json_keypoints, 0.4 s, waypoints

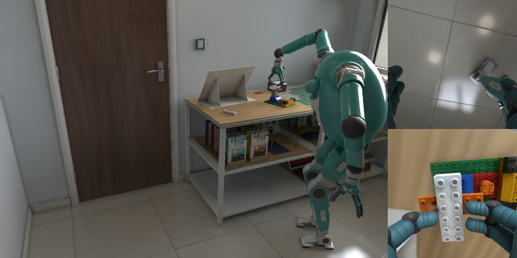R 317 -500 918, 1 -1 -100, -77 63 -2, 31, tips 0 -25 130, 12 23 131, -12 23 131. L -8 395 521, 0 -1 -100, 67 -75 1, 126, tips 0 75 145, 12 -74 147, -12 -74 147. Base. Camera 538 1809 1480, 16 -91 -38, -99 -17 0
{"right": {"points": [315.7, -499.6, 1037.9, 337.2, -516.6, 918.3, 297.6, -484.2, 917.5], "thumb": [0.0, -25.1, 129.9], "index": [11.5, 23.2, 130.7], "middle": [-11.5, 23.1, 130.7]}, "left": {"points": [-8.0, 396.3, 641.1, 41.1, 340.8, 521.8, -56.2, 449.8, 520.5], "thumb": [0.0, 75.1, 145.5], "index": [11.5, -74.0, 146.6], "middle": [-11.5, -74.0, 146.6]}, "base": [0.0, 0.0, 0.000]}

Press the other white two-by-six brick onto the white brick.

{"right": {"points": [321.4, -494.2, 1062.7, 342.5, -511.9, 943.1, 303.6, -478.4, 942.3], "thumb": [0.0, -25.6, 129.9], "index": [11.5, 22.9, 130.8], "middle": [-11.5, 23.1, 131.4]}, "left": {"points": [-8.1, 396.3, 640.8, 40.9, 340.7, 521.4, -56.3, 449.7, 520.2]}, "base": [0.2, 0.2, 0.000]}
